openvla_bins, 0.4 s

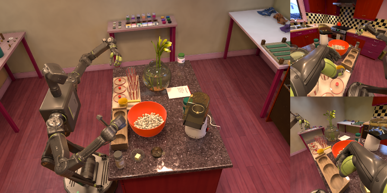R -186 150 1448, -28 9 95, 76 -58 28, 0, tips 21 44 80, 18 47 124, 6 44 75, -10 40 66, -23 39 60. L -262 -263 1853, -26 97 -3, -77 -19 60, 34, tips 15 -22 124, 21 -71 125, 4 -71 125, -13 -72 121, -27 -74 110. Base. Camera 2267, -7 -74 -66

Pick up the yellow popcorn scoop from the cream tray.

128 128 128 128 128 128 53 125 108 160 129 157 131 127 145 158 128 128 128 128 128 128 128 128 128 128 128 128 89 128 128 128 128 128 128 128 128 128 128 128 128 128 128 128 128 128 128
